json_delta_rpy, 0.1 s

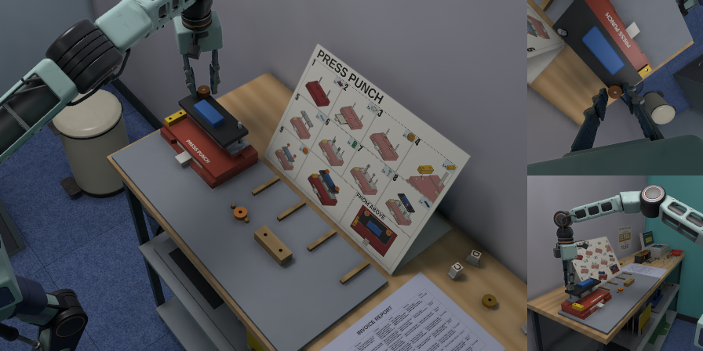R 625 208 136, 0 1 -100, -96 27 0, 35. Base. Camera 210 -821 1117, 31 56 -76, 87 -49 0

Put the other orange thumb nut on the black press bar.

{"arm": {"position": {"x": -1.4, "y": -2.6, "z": 8.0}, "rotation": {"roll": 0.0, "pitch": 0.0, "yaw": 2.0}}}
